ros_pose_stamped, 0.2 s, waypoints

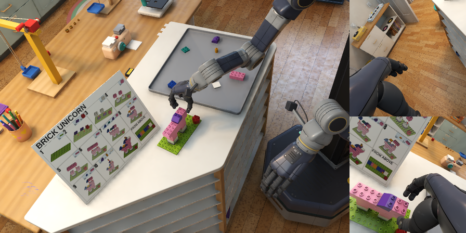R 581 -245 124, 16 7 -98, 44 -90 1, 41, tips 14 19 124, 23 75 125, 7 75 125, -10 41 60, -21 39 55. L 516 232 235, 0 0 -100, -100 0 0, 96, tips 15 12 123, 21 -106 124, 4 -106 125, -13 -107 122, -28 -104 102. Base. Camera 909 553 1139, -22 -59 -78, -86 49 -14
right_pose: {position: {x: 0.5812, y: -0.2454, z: 0.1238}, orientation: {x: -0.970, y: -0.227, z: -0.088, w: 0.015}}
right_gripper: {position: 0.0415}
right_thumb: {thumb_x: 0.0145, thumb_y: 0.0185, thumb_z: 0.1239}
right_index: {index_x: 0.0232, index_y: 0.0750, index_z: 0.1252}
right_middle: {middle_x: 0.0066, middle_y: 0.0749, middle_z: 0.1249}
right_ring: {ring_x: -0.0101, ring_y: 0.0410, ring_z: 0.0604}
right_little: {little_x: -0.0213, little_y: 0.0387, little_z: 0.0552}
left_pose: {position: {x: 0.5165, y: 0.2316, z: 0.2353}, orientation: {x: 0.707, y: -0.707, z: 0.000, w: 0.001}}
left_gripper: {position: 0.0960}
left_thumb: {thumb_x: 0.0151, thumb_y: 0.0120, thumb_z: 0.1231}
left_index: {index_x: 0.0211, index_y: -0.1057, index_z: 0.1242}
left_middle: {middle_x: 0.0040, middle_y: -0.1062, middle_z: 0.1253}
left_ring: {ring_x: -0.0125, ring_y: -0.1069, ring_z: 0.1215}
left_little: {little_x: -0.0281, little_y: -0.1044, little_z: 0.1022}
base: {forward: 0.0000, left: 0.0000, turn_left: 0.000}

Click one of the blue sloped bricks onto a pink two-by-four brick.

right_pose: {position: {x: 0.5746, y: -0.2707, z: 0.1383}, orientation: {x: -0.950, y: -0.303, z: -0.077, w: 0.021}}
right_gripper: {position: 0.0420}
right_thumb: {thumb_x: 0.0146, thumb_y: 0.0180, thumb_z: 0.1239}
right_index: {index_x: 0.0232, index_y: 0.0752, index_z: 0.1251}
right_middle: {middle_x: 0.0066, middle_y: 0.0746, middle_z: 0.1249}
right_ring: {ring_x: -0.0102, ring_y: 0.0401, ring_z: 0.0635}
right_little: {little_x: -0.0208, little_y: 0.0380, little_z: 0.0564}
left_pose: {position: {x: 0.5164, y: 0.2313, z: 0.2352}, orientation: {x: 0.707, y: -0.707, z: 0.000, w: 0.000}}
base: {forward: -0.0001, left: 0.0000, turn_left: 0.000}
